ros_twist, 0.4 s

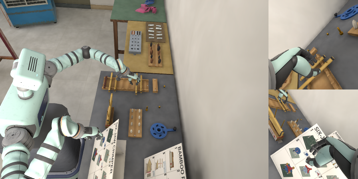R 448 -202 238, 0 0 -100, 98 19 0, 19, tips 12 24 104, 18 55 105, 3 56 105. L 667 272 79, 11 0 -99, -99 6 -11, 19, tips 12 -23 104, 18 -55 105, 4 -55 105. Base. Camera 594 -561 1063, 6 62 -78, 100 -3 5

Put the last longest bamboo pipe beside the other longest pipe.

right_twist: {linear: {x: 0.000, y: 0.001, z: 0.000}, angular: {x: 0.00, y: 0.00, z: 0.00}}
right_gripper: {position: 0.019}
right_thumb: {thumb_x: 0.000, thumb_y: 0.000, thumb_z: 0.000}
right_index: {index_x: 0.000, index_y: 0.000, index_z: 0.000}
right_middle: {middle_x: 0.000, middle_y: 0.000, middle_z: 0.000}
left_twist: {linear: {x: 0.037, y: 0.049, z: -0.036}, angular: {x: 0.01, y: -0.03, z: -0.01}}
left_gripper: {position: 0.019}
left_thumb: {thumb_x: 0.000, thumb_y: 0.000, thumb_z: 0.000}
left_index: {index_x: 0.000, index_y: 0.000, index_z: 0.000}
left_middle: {middle_x: 0.000, middle_y: 0.000, middle_z: 0.000}
cmd_vel: {linear: {x: 0.000, y: 0.000}, angular: {z: 0.000}}
